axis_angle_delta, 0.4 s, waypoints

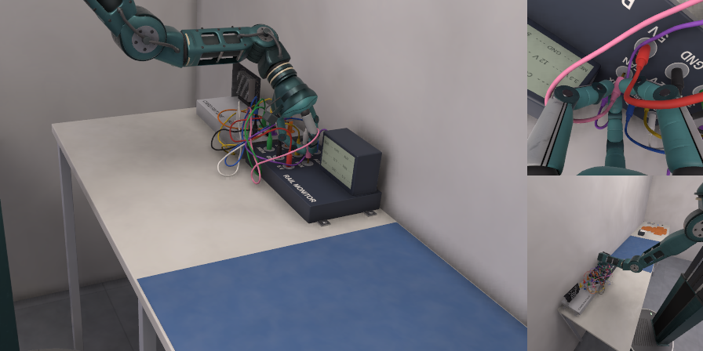R 533 -329 79, 25 -30 -92, 43 89 -17, 7, tips 0 -10 152, 12 7 151, -9 5 151. Base. Camera -589 -1072 677, 71 54 -45, 63 -77 6

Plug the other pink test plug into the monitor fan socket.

position: 0.0 0.1 -0.9; gripper: 0.2; thumb: 0.0 1.6 -0.9; index: -1.9 -1.1 -1.3; middle: 1.9 -1.1 -1.4
base: 0.0 0.0 0.0
